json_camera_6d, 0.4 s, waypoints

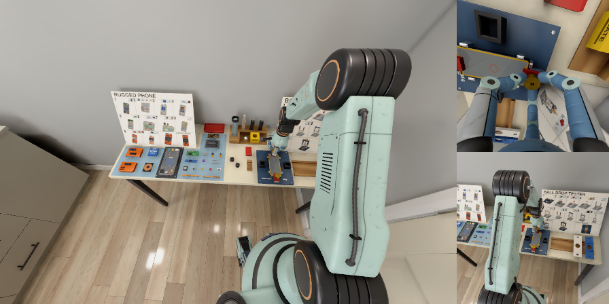R 251 -8 829, 0 55 83, 35 -78 52, 22, tips 0 -20 145, 16 9 146, -16 9 146. Base. Camera 744, 0 -55 -84
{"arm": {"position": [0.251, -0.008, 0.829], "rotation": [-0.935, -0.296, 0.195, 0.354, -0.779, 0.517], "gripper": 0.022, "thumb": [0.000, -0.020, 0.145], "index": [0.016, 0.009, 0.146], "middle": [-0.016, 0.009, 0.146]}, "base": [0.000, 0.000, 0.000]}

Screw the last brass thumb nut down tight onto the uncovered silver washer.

{"arm": {"position": [0.250, -0.008, 0.829], "rotation": [-0.304, -0.796, 0.524, 0.953, -0.251, 0.171], "gripper": 0.007, "thumb": [0.000, -0.009, 0.140], "index": [-0.002, 0.000, 0.136], "middle": [0.000, -0.001, 0.137]}, "base": [0.000, 0.000, 0.000]}
